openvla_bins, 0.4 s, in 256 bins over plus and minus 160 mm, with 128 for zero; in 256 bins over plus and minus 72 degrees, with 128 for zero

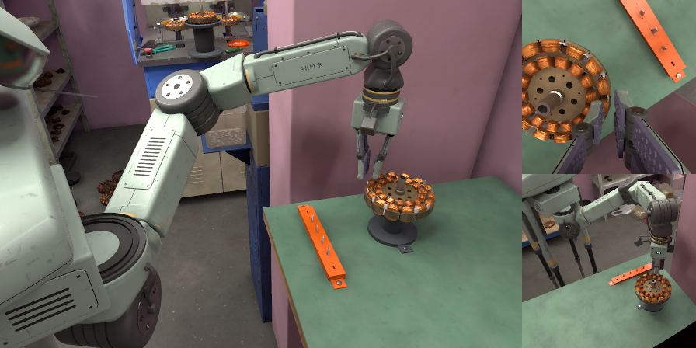R 219 -11 790, 3 84 54, -89 -22 40, 12. Camera 557, -3 -84 -54

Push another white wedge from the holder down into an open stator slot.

78 134 127 128 108 115 26
